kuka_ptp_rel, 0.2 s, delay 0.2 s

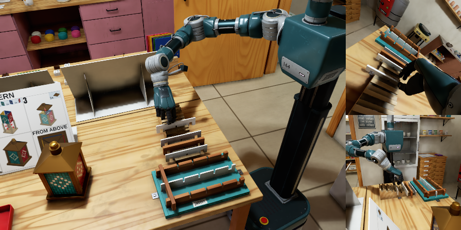R joints 72 53 -79 90 107 -60 -50, 550 -148 105, 0 1 -100, 21 98 1, 11, tips 15 34 124, 24 60 125, 6 60 125, -10 40 66, -21 39 60. Torso joints 744. Base. Camera 905 638 849, -33 -69 -64, -89 45 -3

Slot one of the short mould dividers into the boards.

PTP_REL {A1 -0.14, A2 0.03, A3 0.11, A4 -0.05, A5 0.19, A6 -0.03, A7 -0.48}
GRIP(11.9)
